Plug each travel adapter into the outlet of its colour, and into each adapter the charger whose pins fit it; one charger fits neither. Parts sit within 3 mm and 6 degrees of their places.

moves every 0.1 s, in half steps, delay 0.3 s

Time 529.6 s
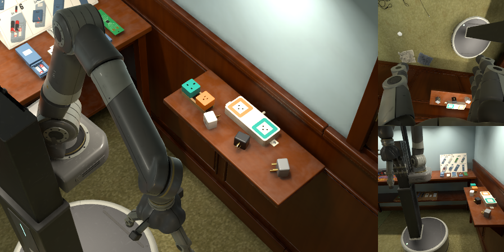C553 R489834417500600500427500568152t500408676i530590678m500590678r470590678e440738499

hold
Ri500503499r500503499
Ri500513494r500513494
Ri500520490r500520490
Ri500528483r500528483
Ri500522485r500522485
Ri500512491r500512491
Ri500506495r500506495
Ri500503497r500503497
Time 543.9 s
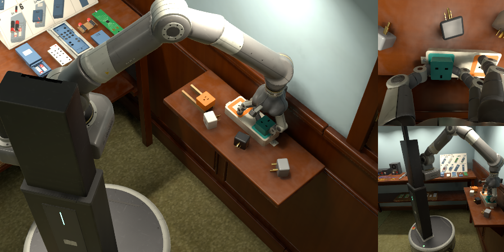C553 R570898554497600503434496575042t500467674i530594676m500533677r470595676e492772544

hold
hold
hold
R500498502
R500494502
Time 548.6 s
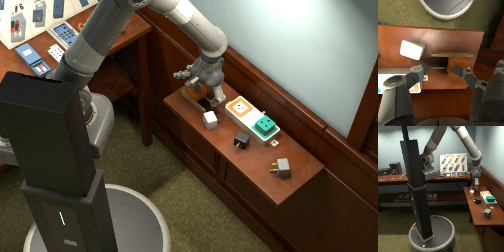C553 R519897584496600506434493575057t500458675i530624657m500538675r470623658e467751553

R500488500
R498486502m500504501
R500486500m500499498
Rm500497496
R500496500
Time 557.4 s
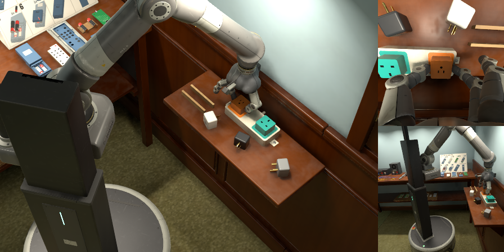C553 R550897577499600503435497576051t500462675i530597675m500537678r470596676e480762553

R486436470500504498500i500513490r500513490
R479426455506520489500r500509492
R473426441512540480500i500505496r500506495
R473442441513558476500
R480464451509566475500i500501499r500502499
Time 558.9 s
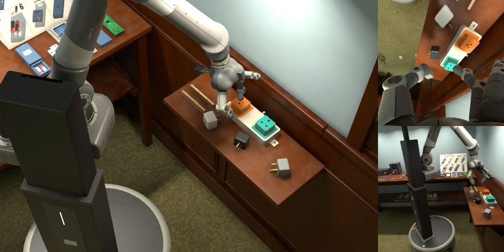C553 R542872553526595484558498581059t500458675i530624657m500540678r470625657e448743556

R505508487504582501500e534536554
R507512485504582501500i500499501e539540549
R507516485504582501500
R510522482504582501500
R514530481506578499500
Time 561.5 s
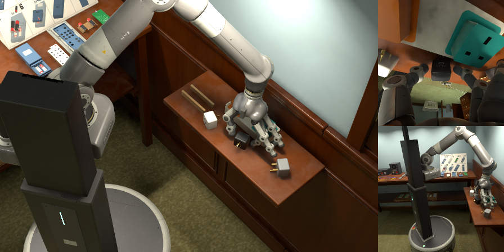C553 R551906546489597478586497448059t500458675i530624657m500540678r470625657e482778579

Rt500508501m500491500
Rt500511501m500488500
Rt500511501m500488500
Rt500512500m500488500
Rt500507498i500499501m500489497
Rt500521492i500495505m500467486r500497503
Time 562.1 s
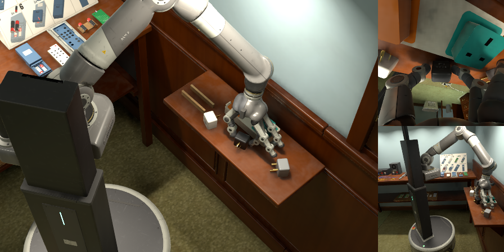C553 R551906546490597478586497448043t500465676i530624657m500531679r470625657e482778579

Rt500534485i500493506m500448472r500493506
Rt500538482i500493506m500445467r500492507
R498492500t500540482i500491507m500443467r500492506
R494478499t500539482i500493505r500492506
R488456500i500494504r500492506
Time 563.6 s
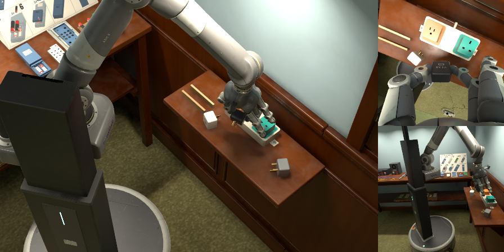C553 R546879552506596529588509453038t500468675i530604673m500530678r470600675e467751550

R499486514557510481500
R501490516555514479500
R502492521554518477500
R501492527548524473500
R500492531541530468500
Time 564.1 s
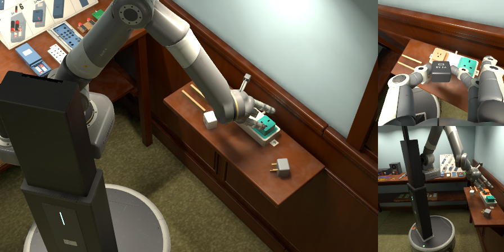C553 R546874557525566571586518453038t500468675i530604673m500530678r470599675e472751532

R499498536528536465500e528522494
R500504539513540468500
R501516545502538472500
R501534545496534479500
R500550539495526487500
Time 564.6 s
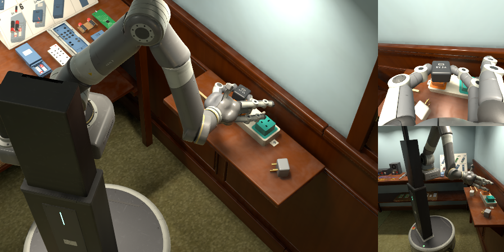C553 R547872567561530574575510434038t500468675i530604673m500530678r470599675e478756527

R499554526495514493500
R500546512
R499526504
hold
hold
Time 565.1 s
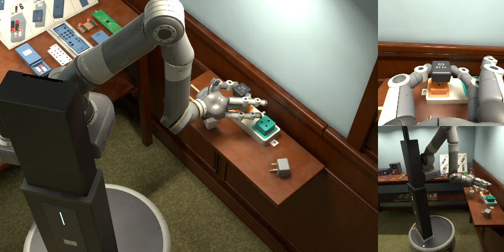C553 R547883575577524559562499421038t500468675i530604673m500530678r470599675e489768536

R500500500
hold
hold
Ri500505497m500443466r500493502
Ri500507495r500495502
Ri500496502r500477508
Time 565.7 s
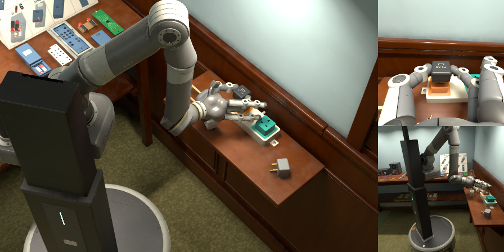C553 R547884575576524560562499421038t500468675i530604673m500530678r470599675e490769536

Ri500485508r500476508
Ri500488507
Rr500487502
Rr500491500
Ri500501500r500493500
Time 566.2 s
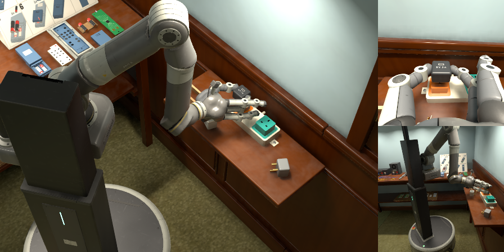C553 R547884575576524560562499421038t500468675i530591680m500530678r470574684e490769536

Rr500492500
hold
hold
R500502500
R502506502500498502500
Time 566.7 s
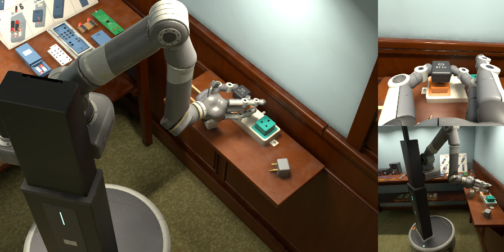C553 R547884575576524560562499421038t500468675i530591680m500530678r470561684e490769536

R503508505
R502510502
R500510500
R500510500
R500510500
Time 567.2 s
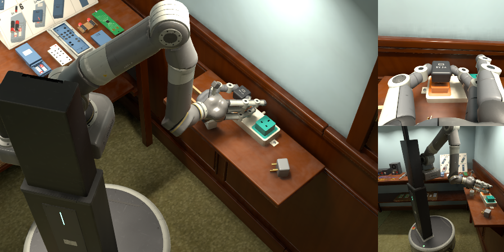C553 R548886576576525560562500422038t500468675i530591680m500530678r470560684e491770536

R500512500e508510491
R500512500
R498514500
R500514500
R500516500
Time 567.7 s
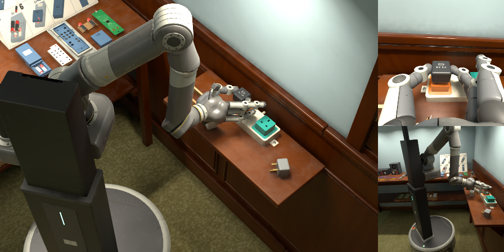C553 R548889576576525560562499422038t500468675i530591680m500530678r470560684e494773535

R498518500
R500520500
R500520500
R498522500
R500526500
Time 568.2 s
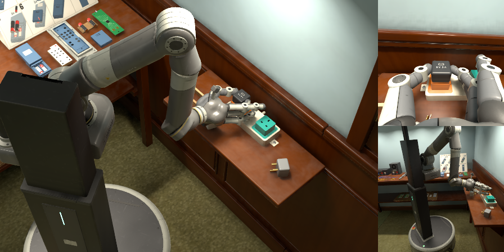C553 R548891576576524560562500422038t500468675i530591680m500530678r470559684e496775535

R500530500
R504502501500500500500
R502502500497500504500
hold
hold
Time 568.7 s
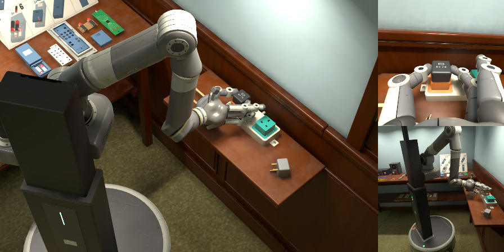C553 R548891576576523561562500422038t500468675i530591680m500530678r470559684e496776535

hold
hold
R500498500498500502500
R500494500
hold
hold
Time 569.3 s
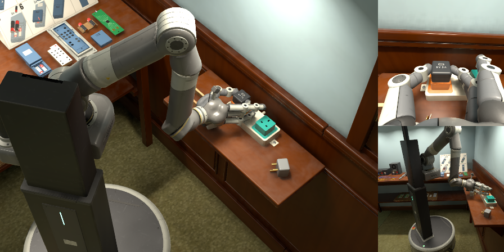C553 R548891576576525560562500422038t500468675i530591680m500530678r470559684e495774536

Rt500490500i500509495m500493497r500496498
Rt500476499i500499500m500515500
Rt500474498i500493502r500495498
Rt500479498i500488505m500518501r500493498
Rt500499500i500489504m500507500r500493498
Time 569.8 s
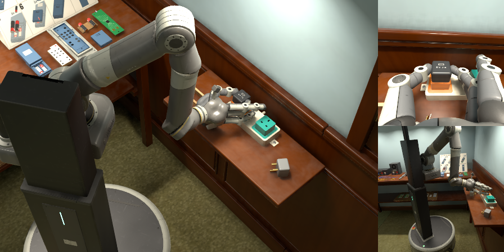C553 R548891575576526560562500422041t500465675i530594678m500529678r470557683e494774536

Rt500510501i500490503m500499500r500493498
Rt500512502m500495500r500493497
Rt500509501i500494501
Ri500495500
Ri500495500
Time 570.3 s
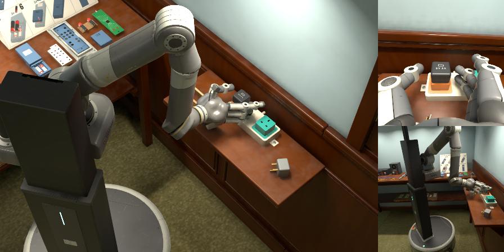C553 R548890576576526560562500422070t500451675i530580683m500544678r470547680e494774536

Ri500494500
Ri500493500
R498498500i500492500
R497486495i500492500
R496470491i500492499
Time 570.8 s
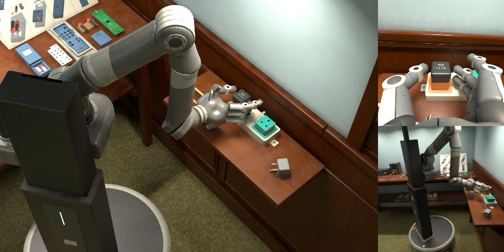C553 R548890576576526560562500422061t500457675i530569684m500541678r470543678e494774536

R496452481i500493499
R498438471500498500500i500493499
R506428452495492503500i500493498
R516426434489482504500i500493498
R524444432480470508500i500493498
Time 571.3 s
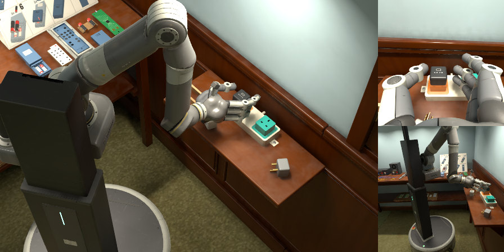C553 R547880572575526561563500422061t500457675i530557683m500541678r470543678e486764534

R530466437471460512500i500493498
R533482441465458513500i500493497
R532490443459460512500i500494498
R534496444452468513500
R536500446450478512500
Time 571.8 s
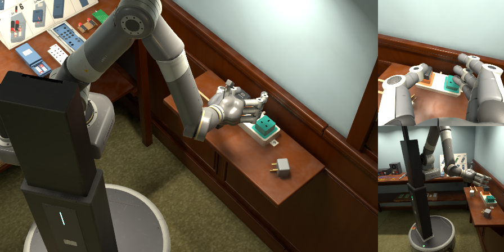C553 R553868555553546572583492445061t500457675i530546679m500541678r470543678e471751527

R534506454450496514500
R531510459451514518500
R527510467457528520500
R527512471461536520500
R526516475467540522500
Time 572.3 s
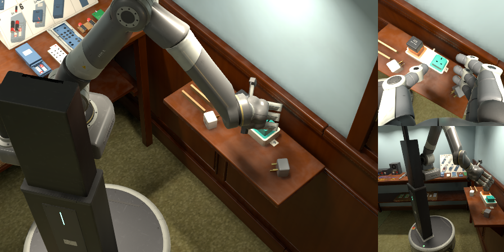C553 R562869539534580549591485461061t500457675i530543678m500541678r470543678e469749535

R523518480472544525500
R523518480474550527500
R524520481475554530500
R526524481481556531500
R527526477487558534500
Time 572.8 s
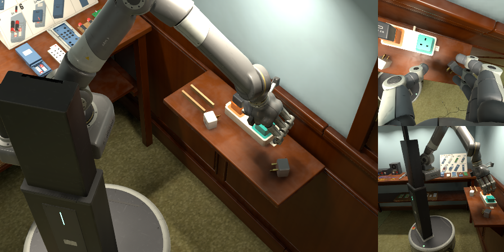C553 R569873530525596510572488432061t500457675i530543678m500541678r470543678e472756554

R528528473491558535500
R530532472495554532500
R533540470498548528500
R536552467501540523500
R534556472503526515500
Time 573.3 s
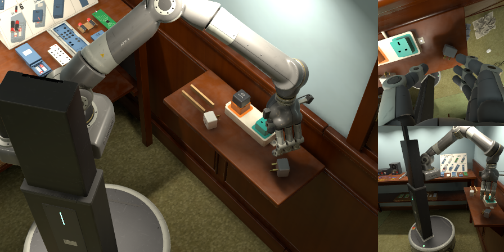C553 R576880523493599493529495405061t500457675i530543678m500541678r470543678e493782563

R528550483
R518536493500502500500
R508520500500500498500
R504510499
hold
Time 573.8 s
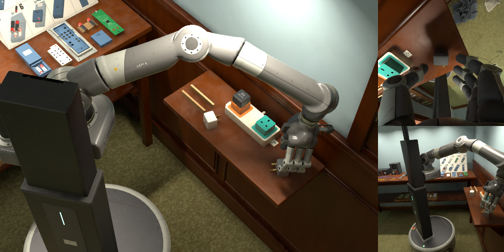C553 R584893517479598496509497400061t500457675i530543678m500541678r470543678e507803550

hold
hold
hold
Ri500510500r500510500
Ri500523500r500523500
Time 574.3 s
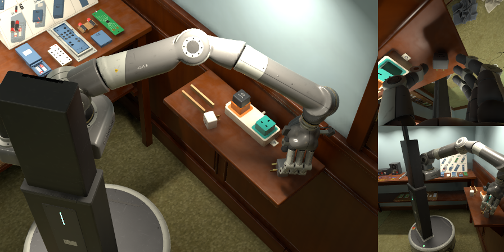C553 R584894516480598496509498400061t500457675i530543678m500541678r470543678e507804550

Ri500522500r500521500
Ri500517500r500516500
Ri500512500r500511500
Ri500510500r500509500
Ri500509500r500508500
Ri500508500r500507500
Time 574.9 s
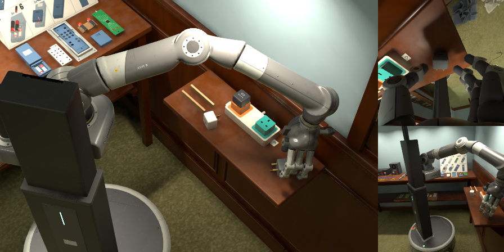C553 R584894516480598496509498400061t500457675i530566679m500541678r470566678e507804550

Ri500508500r500507500
Ri500508499r500507500
Ri500508499r500507500
Ri500508499r500507499
R500502500i500507499r500507499
